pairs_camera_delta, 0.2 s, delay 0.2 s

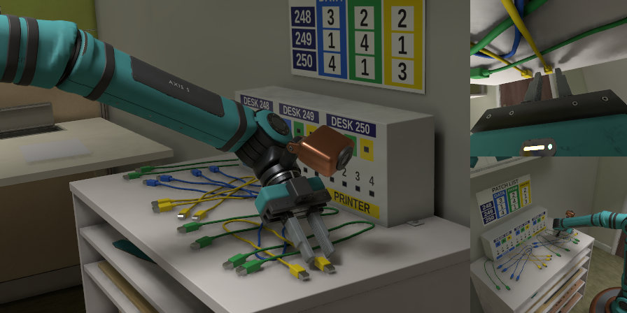R 129 148 1101, 37 79 -49, 89 -16 42, 26. Camera 436, -6 -97 -24

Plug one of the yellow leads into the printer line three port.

position x=+1 y=+6 z=+0
